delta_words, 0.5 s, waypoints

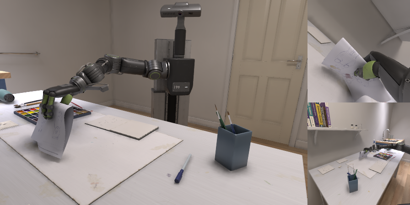R -323 204 587, -27 90 -35, -54 -44 -72, 0, tips 16 43 112, 25 57 111, 6 58 114, -11 53 112, -28 54 98. Camera 317, 1 25 97, 100 -2 0

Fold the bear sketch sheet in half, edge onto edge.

R right 1 down 42 near 16 tipnear 7 tipleft 5t500502499i499499500m500500500r500500500l500500500
